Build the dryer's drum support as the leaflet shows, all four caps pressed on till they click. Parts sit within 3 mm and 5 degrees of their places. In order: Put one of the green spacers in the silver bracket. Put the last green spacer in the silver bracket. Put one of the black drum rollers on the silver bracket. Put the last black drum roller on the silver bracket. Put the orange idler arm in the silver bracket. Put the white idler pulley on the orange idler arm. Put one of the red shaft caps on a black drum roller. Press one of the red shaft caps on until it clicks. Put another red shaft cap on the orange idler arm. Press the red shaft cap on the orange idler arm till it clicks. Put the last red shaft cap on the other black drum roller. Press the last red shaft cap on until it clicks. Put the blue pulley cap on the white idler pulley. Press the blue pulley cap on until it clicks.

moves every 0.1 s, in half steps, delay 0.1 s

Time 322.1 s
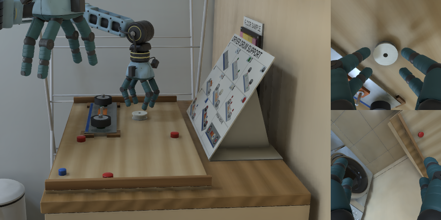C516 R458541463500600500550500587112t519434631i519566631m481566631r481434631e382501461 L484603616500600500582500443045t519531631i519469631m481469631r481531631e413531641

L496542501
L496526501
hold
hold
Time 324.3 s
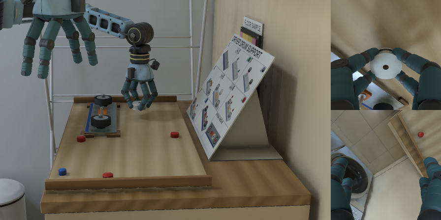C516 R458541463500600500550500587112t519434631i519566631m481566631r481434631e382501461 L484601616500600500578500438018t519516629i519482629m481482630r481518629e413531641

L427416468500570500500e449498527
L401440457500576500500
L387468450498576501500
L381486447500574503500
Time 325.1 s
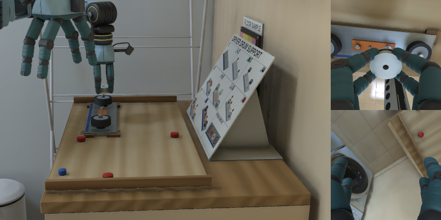C516 R458541463500600500550500587112t519434631i519566631m481566631r481434631e383502462 L456587603501600501515501401018t519516629i519482629m481482630r481518629e395529648

L482500492
hold
hold
L497498500498500501500i501530483m501531482
hold
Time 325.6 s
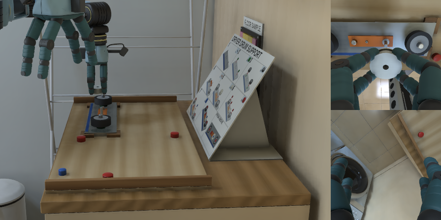C516 R458541463500600500550500587112t519434631i519566631m481566631r481434631e383502462 L454588602500600500509500400018t519516629i519482629m481482630r481518629e392528648

hold
L500504500
L506512500i501531483m501531482r501468482
L508524501e514508498
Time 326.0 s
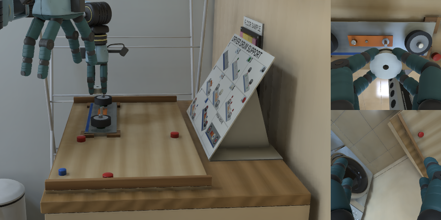C516 R458541463500600500550500587112t519434631i519566631m481566631r481434631e383502462 L454588602500600499509499400018t519517629i519483629m481482629r481518629e392528648

L510532502502500499500
L507536499
L503536500
L500534500
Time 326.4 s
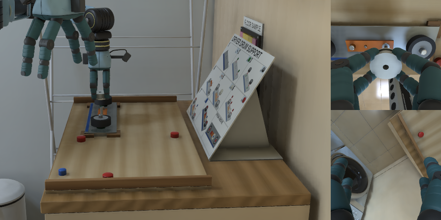C516 R458541463500600500550500587112t519434631i519566631m481566631r481434631e383501462 L456593602500600500509500400018t519517629i519483629m481482629r481518629e394529648

L497530500
L497526500
L497524500
L499528498
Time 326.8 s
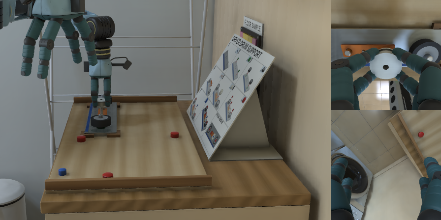C516 R458541463500600500550500587112t519434631i519566631m481566631r481434631e383501461 L456598603500600500509500400018t519517629i519483629m481482629r481518629e395529648

L497532500
L496534498t499483493i501531483m501531482r501468482
L497530500i501531483m501531482r501468482
Li501531483m501531482r501468482
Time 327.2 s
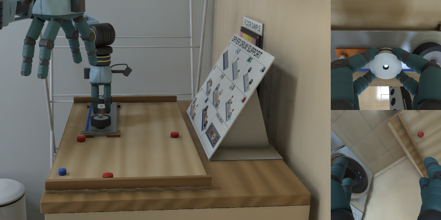C516 R458541463500600500550500587112t519434631i519566631m481566631r481434631e383501461 L456603602500600500509500400018t519517629i519483629m481482629r481518629e397529647

L497508500i501530483m501531482r501468482
Li501530483m501531482r501468482
Li501530483m501531482r501468482
Li501530483m501531482r501468482
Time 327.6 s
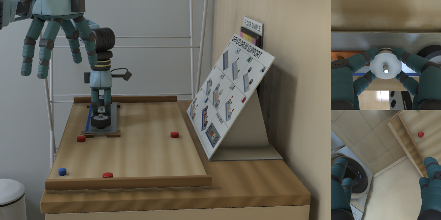C516 R458541463500600500550500587112t519434631i519566631m481566631r481434631e383501461 L456606603500600500509500400018t519517629i519483629m481482629r481518629e397529647

Lt498484493i502530483m501531482r501468482
Lt499492497i501516493m501517493r501483493
Lt501500500i500499500m500501500r500500501
Lt500502500i500498500m500498500r500502500
Lt500504500i500496500m500496500r500504500
Lt499508501i500492501m500492501r500507500
Lt499511502i500490501m500490501r500509501
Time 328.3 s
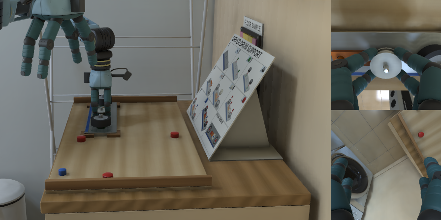C516 R458541463500600500550500587112t519434631i519566631m481566631r481434631e383501462 L456606603500600500509500400024t520520629i519479630m481479630r481522630e397529647

Li500490501m500490501r500509501
Li500495501m500495501r500504501
Lt500501500
hold
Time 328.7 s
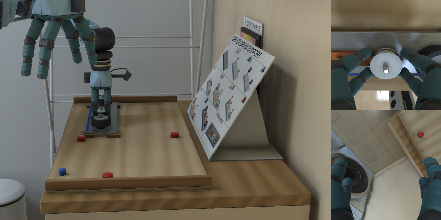C516 R458541463500600500550500587112t519434631i519566631m481566631r481434631e383501462 L456606603500600500509500400044t519530631i519470631m481469631r481530631e397529647

L497484500m500501500
L499458498
L497436487500512500500e493508504
L492428467499536498500
L487438442500560497500
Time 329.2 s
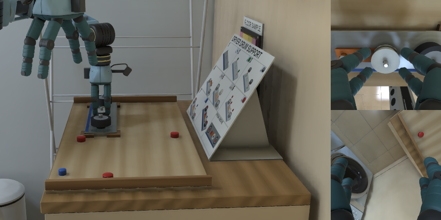C516 R458541463500600500550500587112t519434631i519566631m481566631r481434631e383501461 L456601602500600500508500400044t519530631i519470631m481470631r481530631e396529648

L482458420500576497500
L480476405500584497500
L478490399499586498500
L477496398497586497500
